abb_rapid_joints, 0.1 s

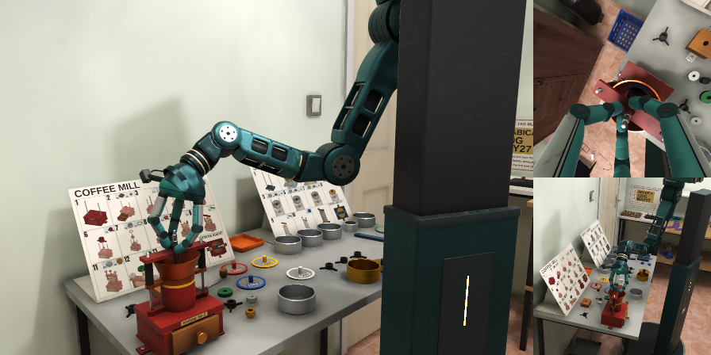R joints -86 19 93 28 -60 149, 52 526 206, -13 28 -95, 39 -87 -31, 16, tips 0 -8 148, 17 10 153, -18 10 153. Torso joints 795. Base. Camera -766 576 481, 94 -29 -18, -30 -95 -2
MoveAbsJ [-85.7,19.0,92.7,28.0,-60.2,149.4], vmax, fine, tool0;
g_MoveTo 15.9;
Set_thumb [0.0,-8.3,148.3];
Set_index [17.4,10.1,153.1];
Set_middle [-17.6,10.2,153.3];
Set_torso [795.1];
Set_base [0.0,0.0,0.0];

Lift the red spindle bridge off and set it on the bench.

MoveAbsJ [-85.7,19.2,93.6,27.8,-61.1,149.9], vmax, fine, tool0;
g_MoveTo 0.2;
Set_thumb [0.0,-5.9,147.7];
Set_index [-0.1,-0.4,143.6];
Set_middle [0.9,-0.3,143.8];
Set_base [0.1,0.0,0.0];
